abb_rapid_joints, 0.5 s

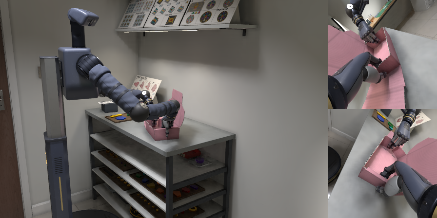R joints 38 39 -53 87 83 -62 -55, 505 -148 886, 1 1 -100, 13 99 1, 16, tips 15 24 125, 23 55 124, 5 55 122, -10 44 56, -22 39 53. L joints 36 32 -50 83 86 -58 -67, 517 79 885, 10 -17 -98, -1 98 -18, 0, tips 16 -41 124, 25 -54 126, 6 -53 125, -10 -44 56, -22 -42 51. Torso joints 809. Base. Camera -212 -1735 1457, 39 89 -23, 91 -41 0
T_ROB_R: MoveAbsJ [38.5,39.4,-53.0,86.9,82.6,-62.3,-55.2], vmax, fine, tool0;
T_ROB_R: g_MoveTo 15.6;
T_ROB_R: Set_thumb [14.7,24.1,124.8];
T_ROB_R: Set_index [22.5,54.7,123.7];
T_ROB_R: Set_middle [5.3,54.8,122.3];
T_ROB_R: Set_ring [-10.3,44.1,55.8];
T_ROB_R: Set_little [-21.7,39.2,53.2];
T_ROB_L: MoveAbsJ [36.3,31.6,-50.2,82.5,86.0,-58.5,-67.4], vmax, fine, tool0;
T_ROB_L: g_MoveTo 0.0;
T_ROB_L: Set_thumb [15.6,-40.9,124.0];
T_ROB_L: Set_index [25.4,-54.3,125.6];
T_ROB_L: Set_middle [6.0,-52.9,125.3];
T_ROB_L: Set_ring [-9.9,-43.5,55.8];
T_ROB_L: Set_little [-22.0,-41.5,50.6];
Set_torso [808.5];
Set_base [0.0,0.0,0.0];

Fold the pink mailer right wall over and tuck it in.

T_ROB_R: MoveAbsJ [38.3,39.0,-52.8,85.9,83.2,-62.3,-55.9], vmax, fine, tool0;
T_ROB_R: g_MoveTo 17.2;
T_ROB_R: Set_thumb [14.8,30.9,124.7];
T_ROB_R: Set_index [23.5,62.7,125.7];
T_ROB_R: Set_middle [6.2,63.6,125.0];
T_ROB_R: Set_ring [-10.1,40.1,70.2];
T_ROB_R: Set_little [-21.4,38.7,58.1];
T_ROB_L: MoveAbsJ [40.7,26.9,-51.4,72.0,90.1,-66.8,-66.0], vmax, fine, tool0;
T_ROB_L: g_MoveTo 0.5;
T_ROB_L: Set_thumb [16.6,-59.9,116.0];
T_ROB_L: Set_index [21.5,-42.1,120.5];
T_ROB_L: Set_middle [5.4,-44.3,120.7];
T_ROB_L: Set_ring [-10.1,-42.8,55.3];
T_ROB_L: Set_little [-21.2,-41.0,50.8];
